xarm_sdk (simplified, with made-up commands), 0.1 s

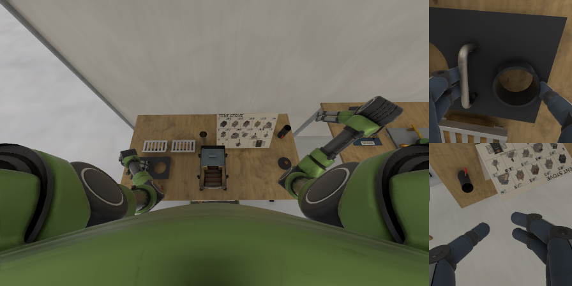R 481 -519 488, 51 30 -81, 5 93 37, 27, tips 0 -23 145, 12 22 147, -12 22 146. L 354 529 75, 0 -11 -99, -1 99 -11, 90, tips 0 54 145, 12 -53 147, -12 -53 147. Base. Head 0 66. Camera 94 1 1070, 41 0 -91, 0 -100 0
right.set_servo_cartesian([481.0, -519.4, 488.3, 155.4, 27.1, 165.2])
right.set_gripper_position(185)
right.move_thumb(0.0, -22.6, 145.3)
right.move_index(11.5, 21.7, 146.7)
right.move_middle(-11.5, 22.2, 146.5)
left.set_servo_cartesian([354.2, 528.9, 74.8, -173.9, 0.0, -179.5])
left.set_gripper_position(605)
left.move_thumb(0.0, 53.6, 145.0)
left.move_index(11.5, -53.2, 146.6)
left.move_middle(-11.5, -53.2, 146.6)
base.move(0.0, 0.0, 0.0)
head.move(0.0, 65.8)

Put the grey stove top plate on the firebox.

right.set_servo_cartesian([480.6, -519.7, 488.2, 155.3, 27.1, 165.2])
right.set_gripper_position(184)
right.move_thumb(0.0, -22.7, 145.3)
right.move_index(11.5, 21.6, 146.7)
right.move_middle(-11.5, 22.1, 146.4)
left.set_servo_cartesian([355.0, 528.0, 80.0, -172.9, 0.0, -179.5])
left.set_gripper_position(507)
left.move_thumb(0.0, 16.8, 140.1)
left.move_index(11.5, -23.4, 144.5)
left.move_middle(-11.5, -23.5, 144.5)
